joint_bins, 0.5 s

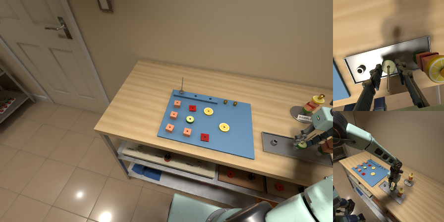R joints 51 39 22 98 -19 46 -23, 453 -297 65, 0 0 -100, 3 -100 0, 38. Torso joints 389. Base. Camera -7 156 659, 60 18 -78, 28 -96 0

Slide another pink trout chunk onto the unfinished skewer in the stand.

128 128 128 128 128 128 128 93 128 128 128 128
